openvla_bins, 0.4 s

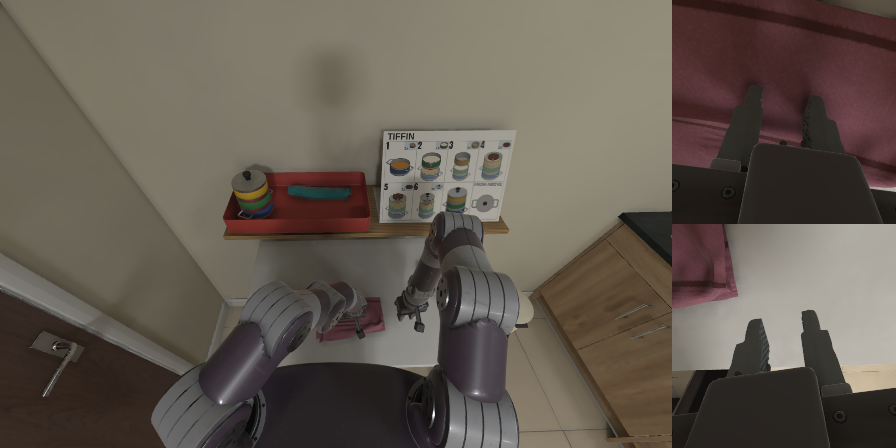R 250 331 904, 0 67 75, 98 -13 12, 29. L 55 366 994, -2 52 85, 99 -8 7, 34. Base. Head 0 48. Camera 1005, 0 -67 -74

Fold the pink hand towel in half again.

128 128 128 128 128 128 79 128 130 131 128 128 128 92 128 128 128 128 128
